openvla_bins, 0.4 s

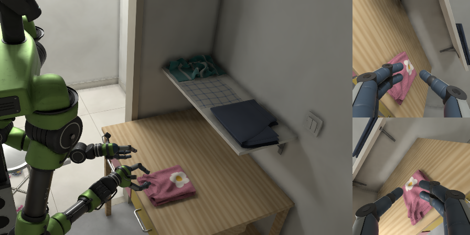R -128 260 1614, 77 16 62, -1 97 -23, 29, tips 0 -24 146, 12 23 147, -12 23 147. L -210 161 1737, 77 15 62, 63 -38 -68, 30, tips 0 24 146, 12 -23 146, -12 -23 147. Base. Camera 2104, 10 -81 -58

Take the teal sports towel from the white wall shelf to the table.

131 105 111 128 128 128 59 128 128 128 128 128 128 128 128 128 131 105 112 128 128 128 60 128 128 128 128 128 128 128 128 128 128 128 128
